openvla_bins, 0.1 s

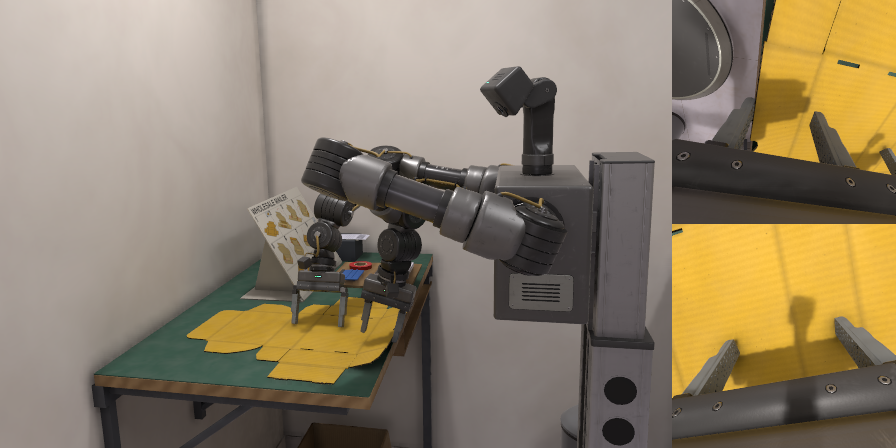R -45 239 1551, -8 98 -19, -96 -2 29, 109. L 99 242 1418, -19 95 26, -94 -25 25, 63. Base. Camera 553, -4 -98 -20

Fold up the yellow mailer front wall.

128 128 128 128 128 128 255 123 121 128 128 128 128 144 128 128 128
